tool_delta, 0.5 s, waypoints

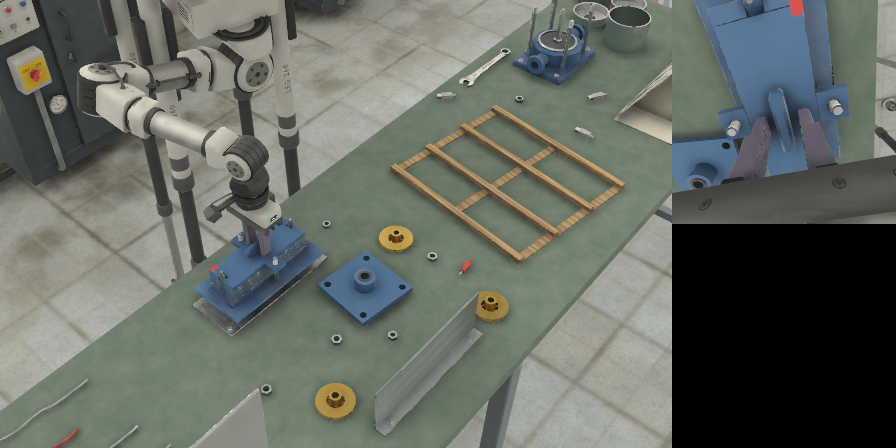R -181 1166 1116, 1 100 1, -74 0 67, 30. Base. Camera 1280, -2 71 71, 100 2 0

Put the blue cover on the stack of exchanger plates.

R489454456499501451500 B500500500
